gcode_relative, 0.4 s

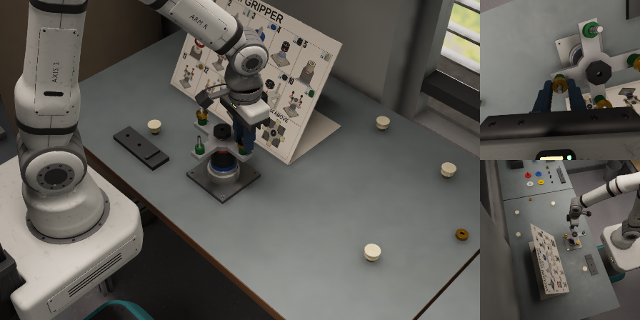R 393 -167 154, -1 1 -100, 22 97 1, 24. Base. Camera -301 -833 1068, 50 49 -71, 70 -72 0

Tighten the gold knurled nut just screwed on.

G91 G1 X-0.1 Y-0.5 Z-0.1 A0.3 B-0.3 C-0.4 S39.2
